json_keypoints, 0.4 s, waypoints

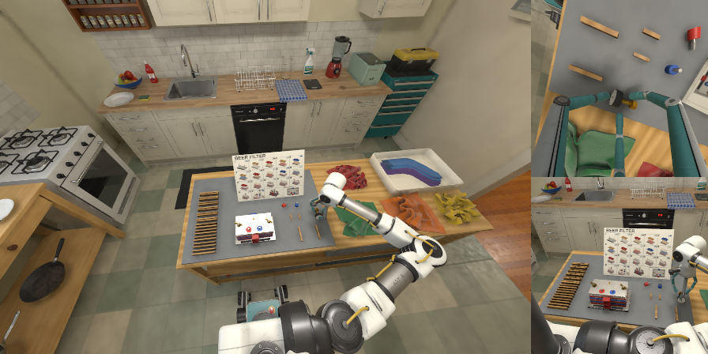R 502 -369 73, 0 1 -100, 99 -14 0, 44, tips 0 -29 200, 24 14 200, -25 15 200. Base. Camera 87 -19 1001, 60 -7 -80, -11 -99 -1
{"arm": {"points": [501.2, -369.3, 192.7, 469.8, -364.1, 72.6, 533.5, -373.2, 72.8], "thumb": [0.0, -28.9, 199.8], "index": [24.3, 13.9, 199.6], "middle": [-24.8, 14.5, 199.7]}, "base": [0.0, 0.0, 0.000]}

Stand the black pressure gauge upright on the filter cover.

{"arm": {"points": [499.3, -376.7, 157.2, 467.3, -374.0, 37.2, 531.5, -378.7, 37.2], "thumb": [0.0, -28.7, 199.8], "index": [23.9, 13.8, 199.0], "middle": [-24.9, 14.5, 199.6]}, "base": [0.0, -0.1, 0.000]}
